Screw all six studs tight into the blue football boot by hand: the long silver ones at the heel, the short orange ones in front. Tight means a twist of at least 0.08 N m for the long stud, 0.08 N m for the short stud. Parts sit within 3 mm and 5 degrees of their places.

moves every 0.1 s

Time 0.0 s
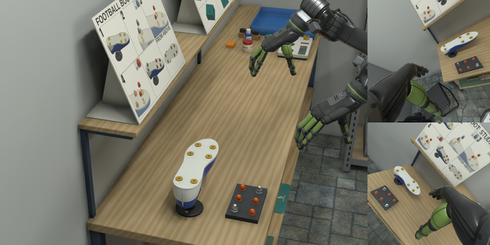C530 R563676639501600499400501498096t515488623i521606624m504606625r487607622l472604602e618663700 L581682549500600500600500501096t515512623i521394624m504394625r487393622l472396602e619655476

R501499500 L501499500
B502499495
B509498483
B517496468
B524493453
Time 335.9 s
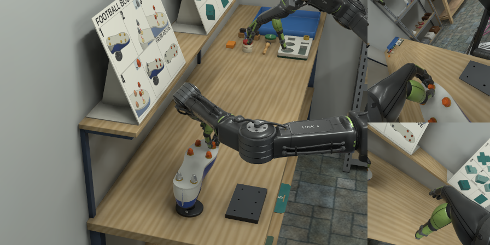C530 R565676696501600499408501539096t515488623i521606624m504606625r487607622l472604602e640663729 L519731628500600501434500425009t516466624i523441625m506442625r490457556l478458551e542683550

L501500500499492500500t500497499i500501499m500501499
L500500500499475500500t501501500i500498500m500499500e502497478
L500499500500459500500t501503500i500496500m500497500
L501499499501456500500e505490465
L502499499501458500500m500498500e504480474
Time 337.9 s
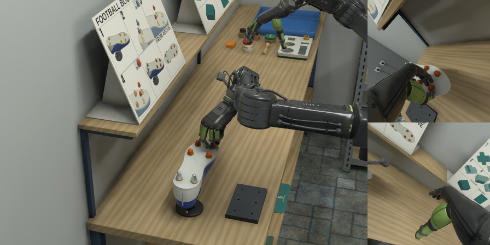C530 R565676696501600499408501539096t515488623i521606624m504606625r487607622l472604602e641663729 L519732628500600501579499561018t516470624i524436626m506437625r490460566l479460559e543668568

L501499499499450500500e511498541
L501498499500465500500e508501526
L501499498500486500500
L501499497500497500500
L501498498
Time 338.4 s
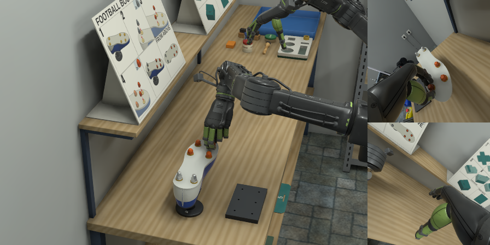C530 R565676696501600499408501539096t515488623i521606624m504606625r487607622l472604602e640663729 L519732628500600500539500592018t516470624i524436626m506437625r490460566l479460559e546667579

Lt499499501i500504500m500501501
L501500500500501500500t499496501i500506500m500504501
L501500499500502500500
L501499498500503500500t500498499i500502499m500501499
L500499498501504500500t501494498i499504498m500503498r500500499
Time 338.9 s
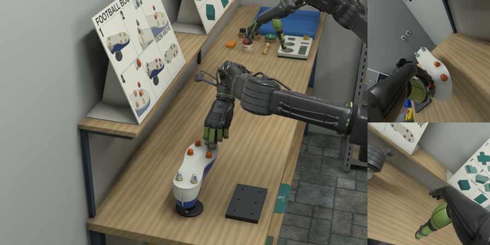C530 R565676696501600499408501539096t515488623i521606624m504606625r487607622l472604602e640663729 L519732628500600500542500591012t515467625i524441626m506440626r490460566l479460559e546667579

L500499499501512500500t501492497i499505498m500503498r500500497l500500497
L501498499500524500500t501490497m500504499
L501498499500537500500t501490497i499505499m500504499r500500497
L500498499500546500500t500489497m500504498r500500497l501499498e494488468
L500498499500551500500t500488496i499506498m500505497l501499498
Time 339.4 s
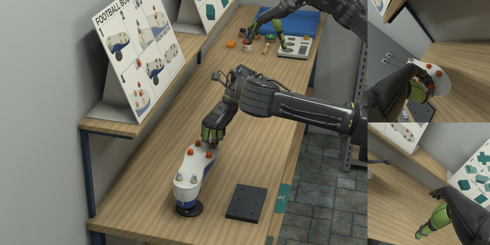C530 R565676696501600499408501539096t515488623i521606624m504606625r487607622l472604602e640663729 L519732628500600500582500557009t516466624i524442625m506441625r490460562l479460556e544663568

L500498499500552500500t500487496i499506498m500506498r500500497l501499498e496490457
L500498499500551500500t500486496i499506498m500506498r500500497l500500498
L500498498500551500500l500500498e500498454
L500498498501552500500r500499497l500500498
L500499498501552500500e504503460
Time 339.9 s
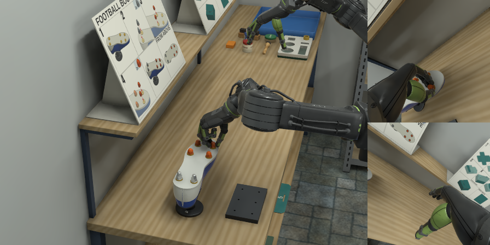C530 R565676696501600499408501539096t515488623i521606624m504606625r487607622l472604602e641663729 L520732628500600499593500463008t515466624i524443625m506442625r490460558l479459553e543660544

L500499499500546500500t500489496i499504499m500505498l500499498e505498471
L500499499500538499500t500490497m500504498r500499499e504496484
L500499499500533499500t500491497i499503499
L500499499501531499500r499498499
L500499499501531500500t499492497
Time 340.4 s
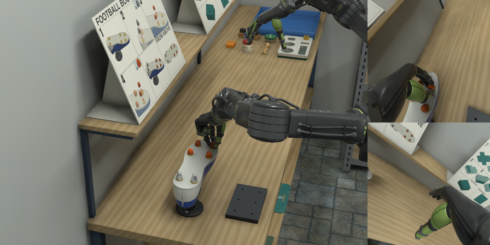C530 R565676696501600499408501539096t515488623i521606624m504606625r487607622l472604602e641663729 L520732628501600500544499410009t515466624i523443625m506441625r490458556l478458551e545661534

L500499499500531500500t499491497e497524497
L500499499500532500500t500489497i500504499e496536499
L500498499500536500500t500487496i499505498m500505498e495544506
L500499499500540500500t500486495m500506497e495538518
L500499500500545500500t499487496
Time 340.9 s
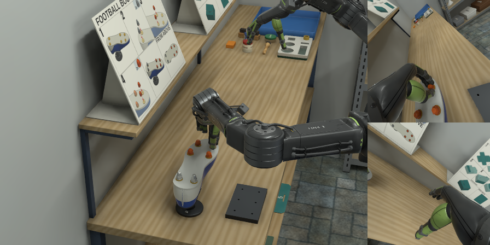C530 R565676696501600499408501539096t515488623i521606624m504606625r487607622l472604602e640663729 L519732628500600500480500402008t516465624i524443625m506441625r490458556l478458551e543678536

L500499500500549500500t499488496
L501499500500538500500
L501499500500518500500
L501498500499505500500
hold
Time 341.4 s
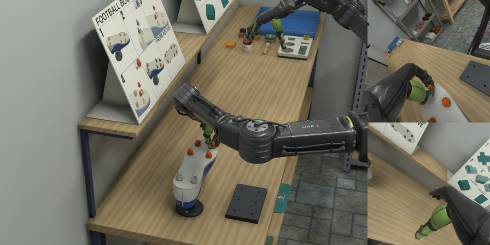C530 R565676696501600499408501539096t515488623i521606624m504606625r487607622l472604602e640663729 L519732628500600501434501425008t516465624i523443625m507441624r490458556l478458551e542682549

hold
L501499500500498500500t499494498i500502499m500503499
L501499499500496500500t500501500i500499500m500499500
L501499499499483500500t500502500i500497500m500497500
L501499499499463501500t500503500i500496500m500496500e503492467
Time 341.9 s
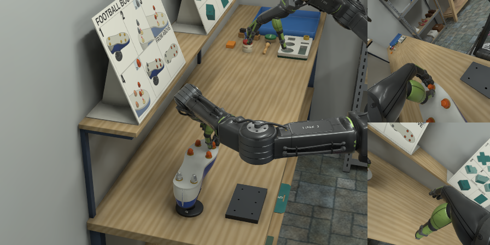C530 R565676696501600499408501539096t515488623i521606624m504606625r487607622l472604602e640663729 L519732628501600500443500418012t516467624i524441625m507440625r490458556l478458551e542682546

L501499499500454501500
Re499500500 L502498499501456500500m500499500e505473472
L502499500501460500500i500499500e504458486
L501498500501464501500i500499500r500502503l500501501
L501499499500468500500t500501500i500499500m500499500r500502506l501502505e504471499
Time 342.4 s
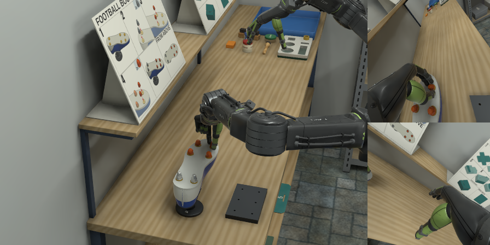C530 R565676696501600499408501539096t515488623i521606624m504606625r487607622l472604602e640663729 L519732628500600500518500402016t515469624i524438625m507438625r490458556l478458551e544667533

L501499500500469499500i500499500e503472507
L501499500500469500500l500501503
L501499499501468500500r500500502l500500502
L501499499501466500500r500500502e499493514
L501498500500463501500
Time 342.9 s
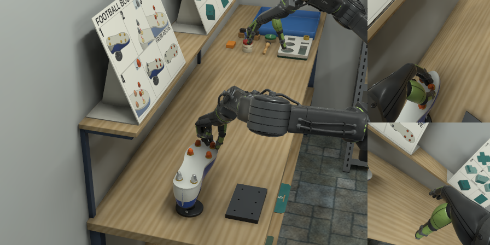C530 R565676696501600499408501539096t515488623i521606624m504606625r487607622l472604602e640663729 L520732627501600500571499429018t515470624i524437625m507437625r490460563l478460556e545657538

L501498501500456500500r500500502l500500502
L501498501500450500500r500500502e496499540
L500499500500447500500m500500501r500500502e499496549
L501499500500446500500r500500502l501500501
L501500500500446500500l501500501
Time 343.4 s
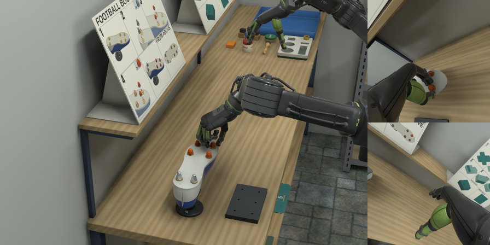C530 R565676696501600499408501539096t515488623i521606624m504606625r487607622l472604602e640663729 L519732628500600501599500513018t515470624i524437625m507436625r490460565l478460558e544656558

L501500499499447500500e504511546
L502500498499447499500
L502500499500453499500
L502500499500473499500
hold
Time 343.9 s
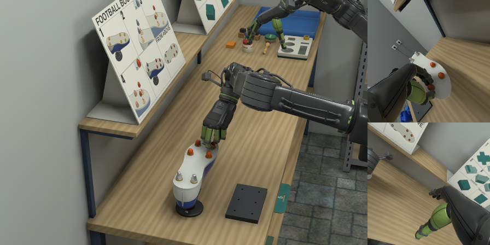C530 R565676696501600499408501539096t515488623i521606624m504606625r487607622l472604602e640663729 L519732628500600500557500582018t515470624i524437625m507436626r490460566l479460559e546662576

L501499498500499500500
hold
hold
L501499499500501500500t500496500i500504500m500506499
L501499499500502500500m500506499
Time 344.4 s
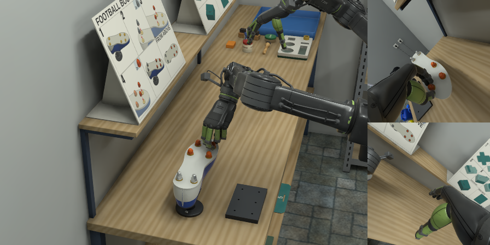C530 R565676696501600499408501539096t515488623i521606624m504606625r487607622l472604602e640663729 L519732628500600500556500583017t515470624i524437625m507437625r490460566l479460559e546663577

L500499499500503500500t500496500m500505500e501496501
L501499499500505500500t499500500i500499500m499500500
L501499499500516500500t500495499i499501500m499502499r500500499
L500499499500528500500t500491497i499503499m499504497r500500497l500500497
L500499498500539500500t501489496i499505498m500506497
